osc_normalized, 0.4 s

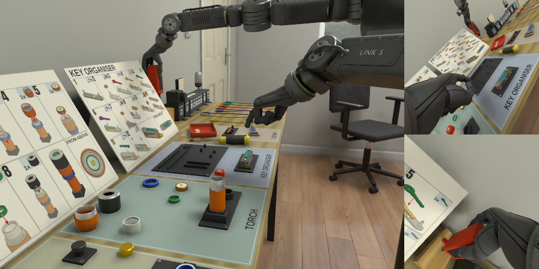R 683 -539 202, -6 -5 -100, 87 -49 -3, 36, tips 13 12 105, 18 61 105, 4 61 105, -11 61 101, -23 73 92. L 436 46 120, 12 -12 -99, -71 68 -17, 0, tips 27 -65 79, 24 -92 102, 5 -34 54, -8 -31 49, -18 -32 46. Base. Camera 661 693 307, -12 -95 -27, -99 13 -1

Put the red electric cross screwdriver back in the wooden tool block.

[-0.005, 0.002, -0.041, 0.000, 0.000, 0.000, 0.48, 0.000, 0.000, 0.000, 0.000, 0.000, 0.000, 0.000, 0.000, 0.000, 0.000, 0.000, 0.000, 0.000, 0.000, 0.000, 0.000, 0.003, 0.000, 0.000, 0.000, 0.000, 1.00, 0.000, 0.000, 0.000, 0.000, 0.000, 0.000, 0.000, 0.000, 0.000, 0.000, 0.000, 0.000, 0.000, 0.000, 0.000, 0.000, 0.000, 0.000]
